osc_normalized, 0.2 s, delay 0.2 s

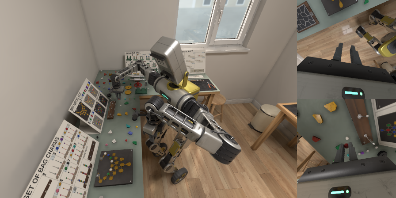R 294 -434 104, 0 0 -100, 76 -65 0, 14. L 341 214 317, 0 -1 -100, -87 -49 1, 24. Base. Camera 567 545 877, -40 -67 -63, -85 52 -1

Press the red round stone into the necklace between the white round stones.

[0.189, 0.290, 0.000, 0.005, 0.013, 0.017, 0.99, 0.000, 0.000, 0.000, 0.000, 0.000, 0.000, 0.56, 0.000, 0.000, 0.000]
